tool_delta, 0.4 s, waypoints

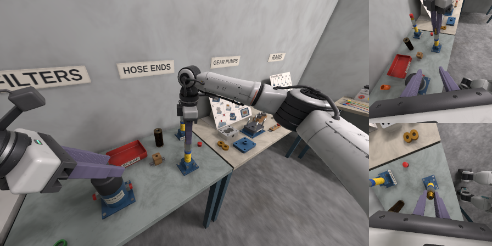R 16 346 413, 0 100 0, 6 0 -100, 23. L -192 265 210, 33 79 51, 84 0 -55, 56. Base. Camera 1329, 0 54 84, 100 0 0

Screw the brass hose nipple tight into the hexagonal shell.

R501499500500500502514 L500500500 B500500500
